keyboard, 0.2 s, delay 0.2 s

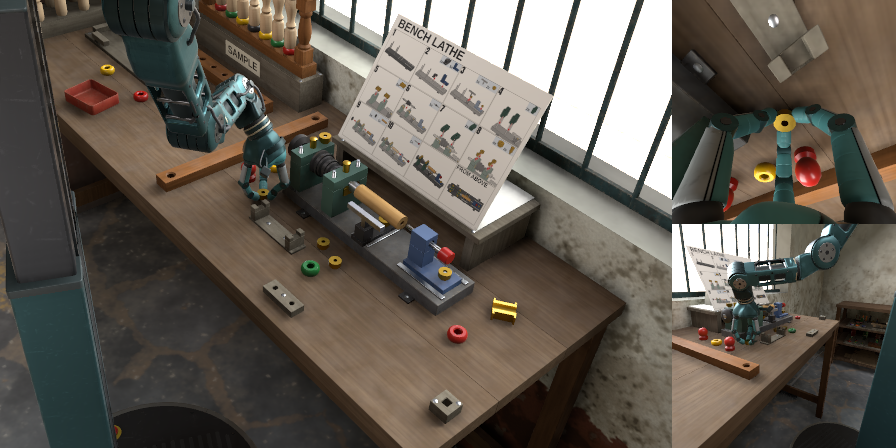R -86 1076 1406, 0 100 0, -91 0 42, 20, tips 0 -18 151, 17 10 151, -14 8 152. Base. Camera 1093, 5 64 77, 100 -7 0

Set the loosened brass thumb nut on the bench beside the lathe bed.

> z4 thumb 0 -1 0 index 1 2 0 middle -1 1 0
